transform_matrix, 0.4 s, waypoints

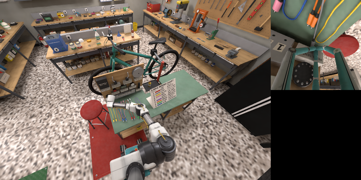R 718 138 46, 43 19 -88, -14 98 14, 0, tips 0 -6 199, 5 2 200, -4 2 200. Base. Camera 13 -25 1166, 57 -17 -80, -30 -95 -1
matrix: -0.892 -0.140 0.430 0.718 -0.062 0.980 0.190 0.138 -0.448 0.143 -0.883 0.046; gripper: 0.000; thumb: 0.000 -0.006 0.199; index: 0.005 0.002 0.200; middle: -0.004 0.002 0.200
base: 0.000 0.000 0.000

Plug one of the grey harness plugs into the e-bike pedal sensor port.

matrix: -0.892 -0.140 0.430 0.719 -0.062 0.980 0.190 0.138 -0.448 0.143 -0.883 0.046; thumb: 0.000 -0.002 0.198; index: -0.003 -0.002 0.197; middle: 0.003 -0.002 0.197
